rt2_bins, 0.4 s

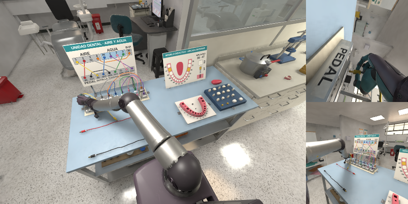R 799 417 880, 92 -5 -40, 9 99 9, 1, tips 14 35 106, 20 57 108, 7 45 62, -10 43 55, -22 42 51. Base. Camera 16 130 1604, 60 -21 -77, -33 -94 0

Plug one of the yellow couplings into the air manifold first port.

0 128 128 123 128 128 128 255 128 128 128 128 128 128 128 128 128 128 128 128 128 128 128 128 128 128
